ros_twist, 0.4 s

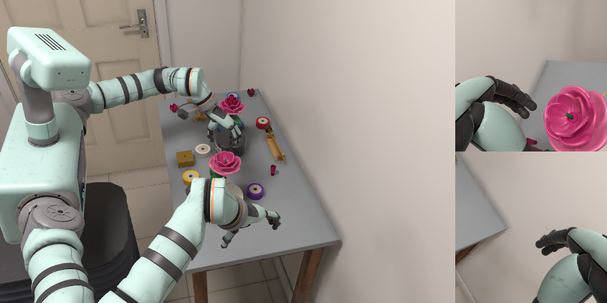R 479 -313 1108, 0 0 -100, 97 26 0, 81, tips 13 -20 98, 18 98 99, 3 98 100. L 501 48 1067, -3 4 -100, -89 45 5, 52, tips 13 -7 104, 18 -73 106, 4 -72 105. Base. Camera 321 -749 1754, 18 72 -67, 97 -23 1

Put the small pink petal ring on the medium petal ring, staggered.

right_twist: {linear: {x: 0.000, y: 0.003, z: 0.001}, angular: {x: 0.00, y: 0.00, z: 0.00}}
right_gripper: {position: 0.080}
right_thumb: {thumb_x: 0.000, thumb_y: 0.000, thumb_z: 0.000}
right_index: {index_x: 0.000, index_y: 0.000, index_z: 0.000}
right_middle: {middle_x: 0.000, middle_y: 0.000, middle_z: 0.000}
left_twist: {linear: {x: -0.039, y: 0.220, z: -0.068}, angular: {x: -0.03, y: -0.01, z: -0.05}}
left_gripper: {position: 0.049}
left_thumb: {thumb_x: 0.000, thumb_y: -0.003, thumb_z: 0.000}
left_index: {index_x: 0.000, index_y: -0.001, index_z: 0.000}
left_middle: {middle_x: 0.000, middle_y: 0.000, middle_z: 0.000}
cmd_vel: {linear: {x: 0.000, y: 0.000}, angular: {z: 0.000}}
